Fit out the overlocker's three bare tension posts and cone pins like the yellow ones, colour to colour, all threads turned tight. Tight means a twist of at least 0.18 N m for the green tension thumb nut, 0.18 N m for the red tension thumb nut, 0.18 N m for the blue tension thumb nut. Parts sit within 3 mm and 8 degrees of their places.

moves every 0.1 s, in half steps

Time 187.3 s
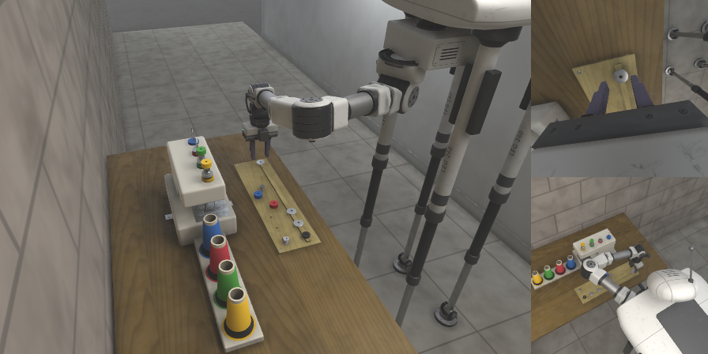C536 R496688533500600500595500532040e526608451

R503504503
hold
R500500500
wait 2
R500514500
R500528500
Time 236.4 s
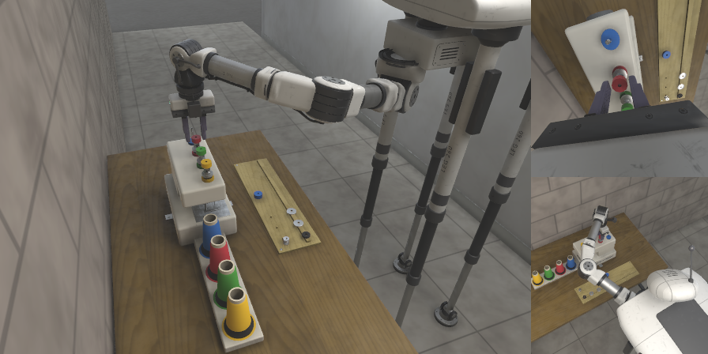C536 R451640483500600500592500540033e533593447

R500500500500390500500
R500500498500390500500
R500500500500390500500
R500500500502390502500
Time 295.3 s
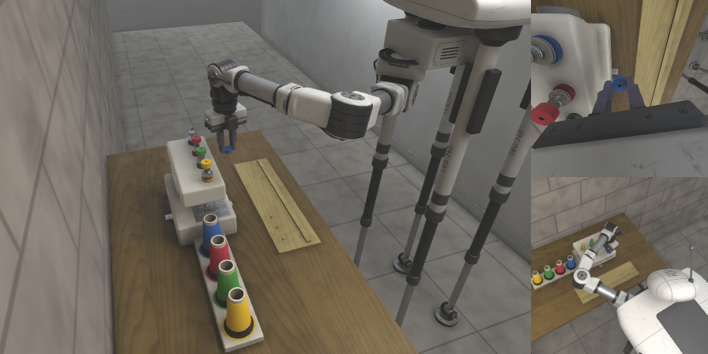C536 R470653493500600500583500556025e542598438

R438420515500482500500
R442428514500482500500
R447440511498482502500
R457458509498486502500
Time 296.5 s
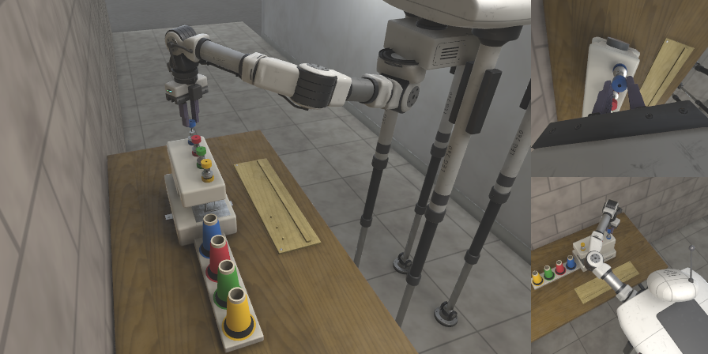C536 R446636498500600500566500575025e525590457

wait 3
R500502502
R500506502
R500508500
R500510498
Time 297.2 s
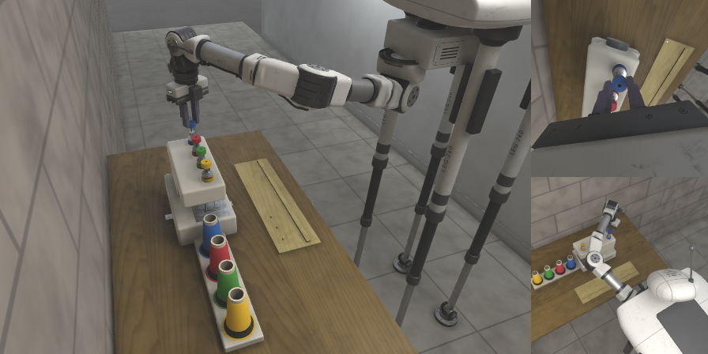C536 R446637498500600500566500575025e525591457

R500512500
R500512500
R500510500
R500508500
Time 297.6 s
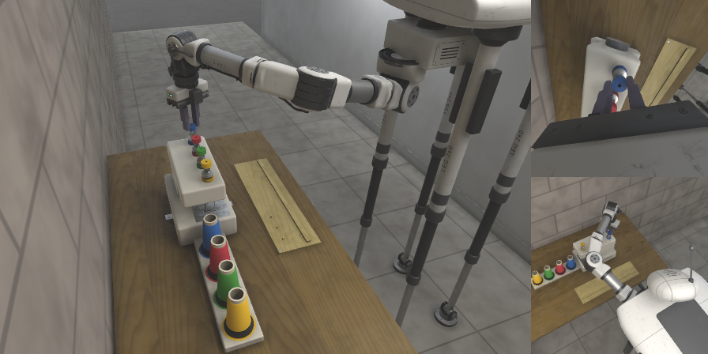C536 R446640498500600500566500575025e525592456

hold
hold
R500500500
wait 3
R500502500500526500509
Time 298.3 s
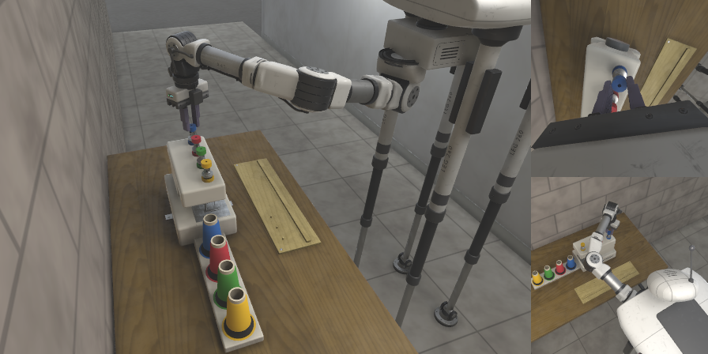C536 R446640498500600500567500574025e525592456

R500504500500554500500
R500504500500578500500
R500504500500594500500
R500504500500602500500
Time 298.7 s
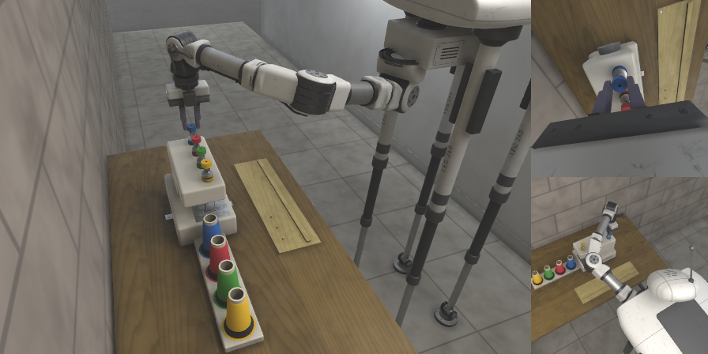C536 R446640498500600500598500522026e525594456

R500504500500606500500
R500504500498606500500
R500504500498604500500
R500504500500604500500
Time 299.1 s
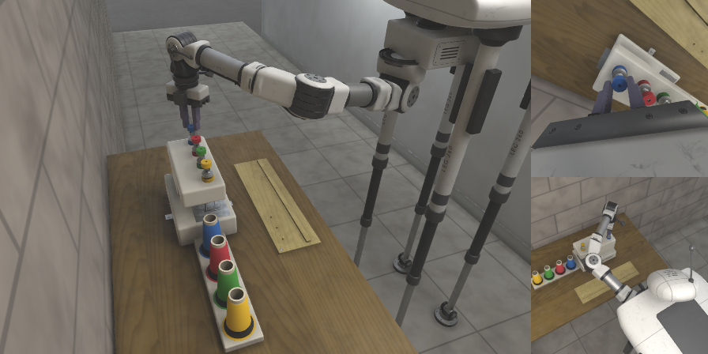C536 R446640498500600500585500448026e524596456

R500504500500606500500
R500504500500606500500
R500504500500604500500
R500504500500604500500
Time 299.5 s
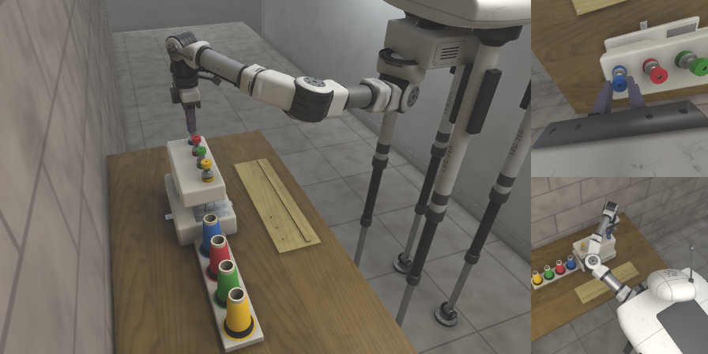C536 R446640498500600500524500403026e524598456

R498504500498602500500
R498504500498588500500
R500504500500564500510
R500504500500512500507
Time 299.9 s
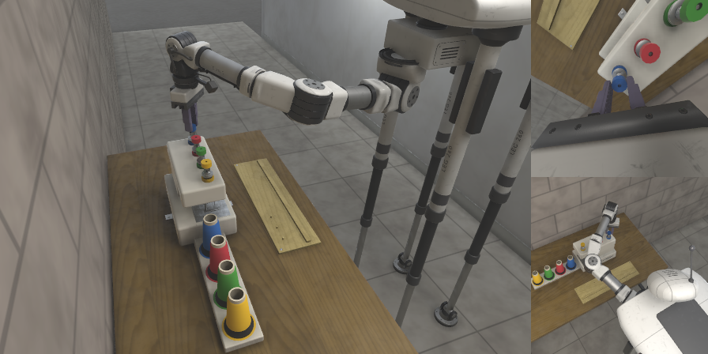C536 R446640498500600500470500404026e523599456

R500504500500460500500
R498502500500420500500
R500498500500398500500
R500500500500392500500
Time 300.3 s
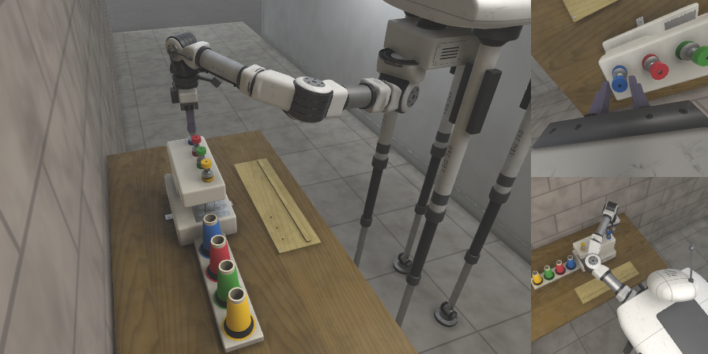C536 R446640498500600500531500405033e523598456

R500500500502390500500
R500500500502388500500
R500500500500390500500
R500500500500390500500
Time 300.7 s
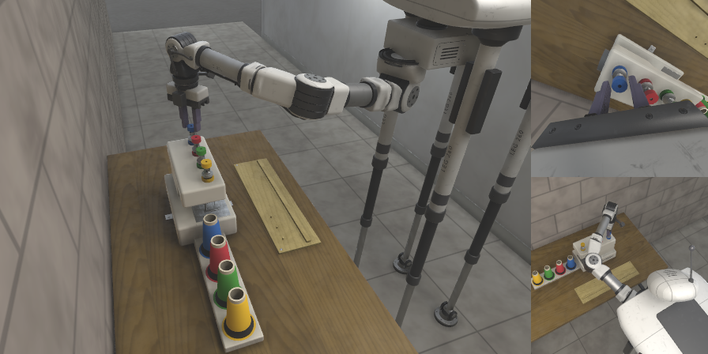C536 R446640498500600500591500458033e524596456

R500498500500390500500
R500498500502388500500
R500500500502388500500
R500500500500390500500
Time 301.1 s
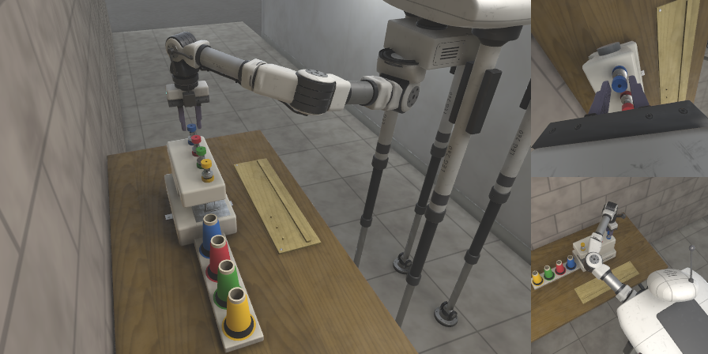C536 R446640498500600500592500538033e525593456

R500500500500390500500e502496500
R500500500500390500500
R500500500500390500500
R500498500500390500500
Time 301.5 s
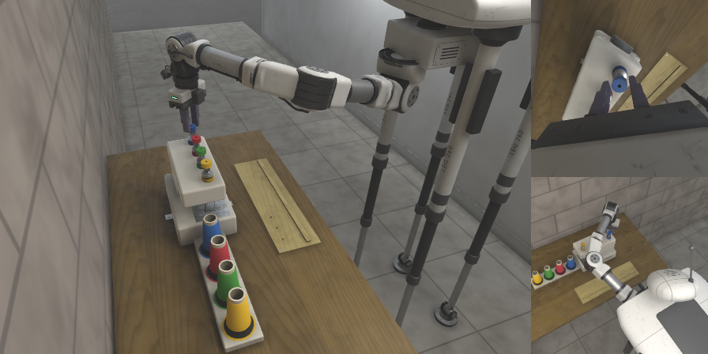C536 R446640498500600500535500594033e525591456

R500498500500390500500
R500500500502388500500
R498500500500388502500
R500500500500390500500
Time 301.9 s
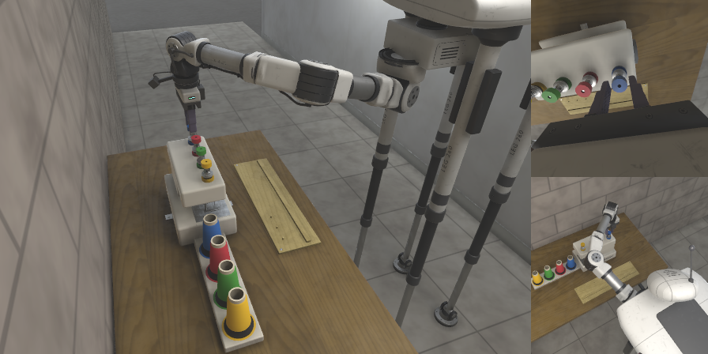C536 R446640498500600500455500589033e526588457

R500500500500390500500
R500500500502390500500
R500500500502390500500e502492502
R500498500500390500500e500502500
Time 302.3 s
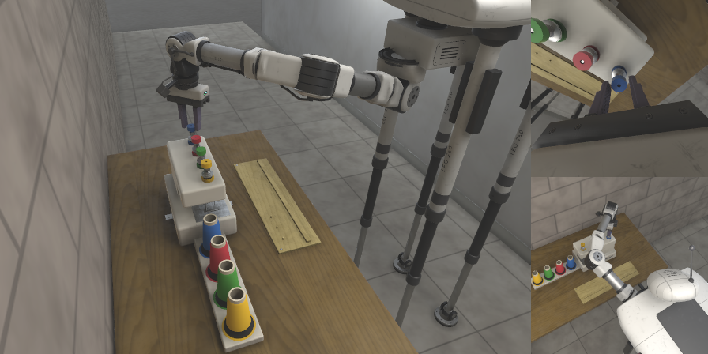C536 R446640498500600500404500528033e527585458

R500500500500388500500
R500500500500388500500
R500498500500392500491
R500500500502408500500
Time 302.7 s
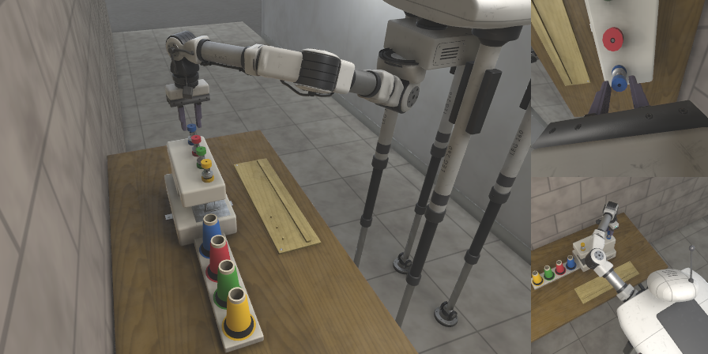C536 R446640498500600500413500450033e527582459

R500500500502430500500
R500500500500460500500
hold
R500500500500498500500
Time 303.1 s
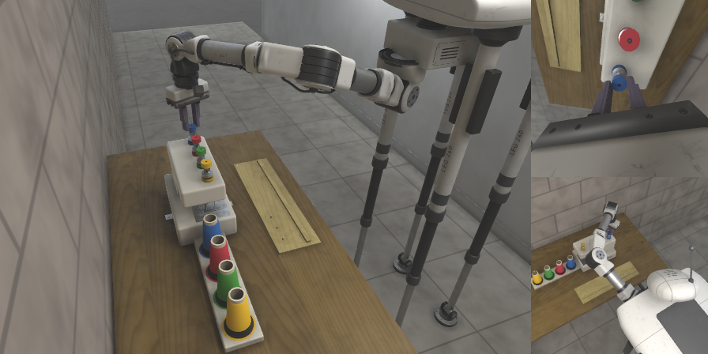C536 R446640498500600500428500430026e527580460

hold
hold
hold
R500500500500528500500
R500500500500558500500
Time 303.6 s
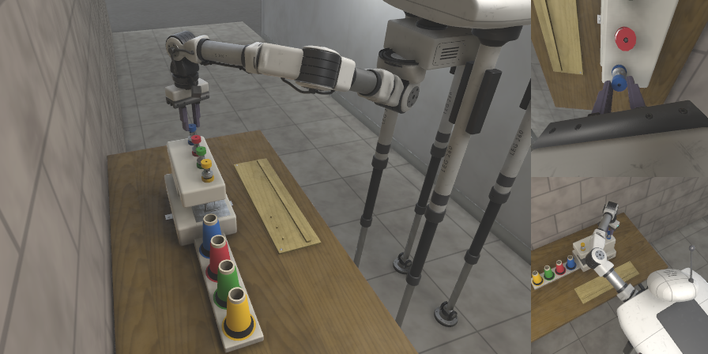C536 R446640498500600500419500441026e527581460

R500500500500584500500
R500500500500600500500
R500500500498608500500
R500500498498608500500
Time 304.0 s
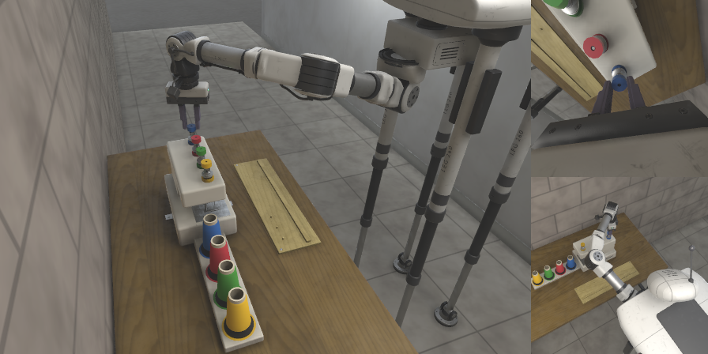C536 R446640498500600500401500511026e527584458

R500500498500610500500
R500500498500610500500
R498500498498610500500
R498500500498610500500
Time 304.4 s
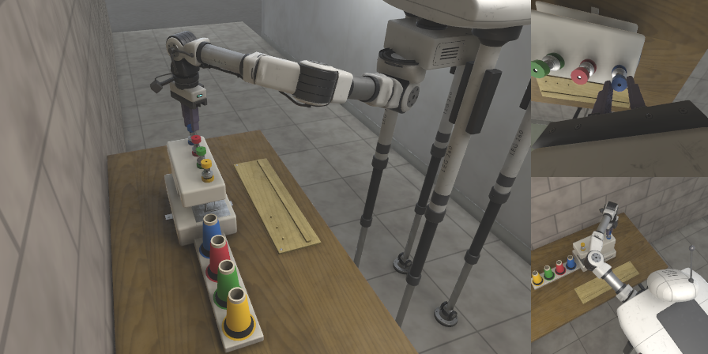C536 R446640498500600500440500580026e526588457

R498500500500610500500
R498500500500608500500
R498500500500608502500
R498500500500610502500
